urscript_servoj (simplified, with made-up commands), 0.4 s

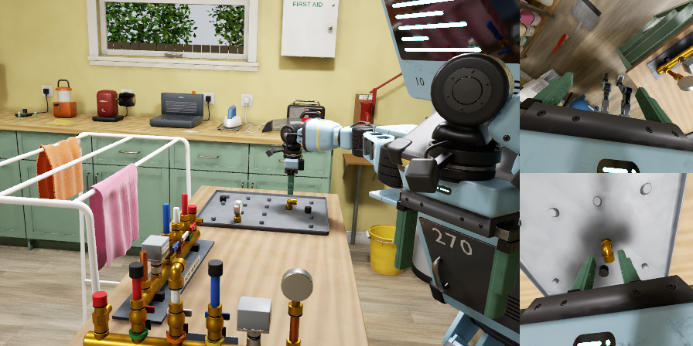R joints 119 125 -95 55 -87 86 -35, -24 -839 82, -1 1 -100, -58 -81 0, 39. L joints 133 39 -72 96 -74 115 -118, 487 209 323, 0 0 -100, 0 -100 0, 110. Torso joints 385. Base. Camera 904 504 556, -49 -83 -25, -87 50 4
right: servoj([2.0713, 2.1788, -1.6653, 0.9539, -1.5193, 1.5037, -0.6058])
right: rq_move(165)
left: servoj([2.3266, 0.6809, -1.2643, 1.6738, -1.2977, 2.0076, -2.0557])
left: rq_move(0)
set_torso([0.385])
set_base([0.000, 0.000, 0.0000])

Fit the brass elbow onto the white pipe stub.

right: servoj([2.0945, 2.1761, -1.7027, 0.9354, -1.5170, 1.4728, -0.6055])
set_base([0.000, 0.000, -0.0001])
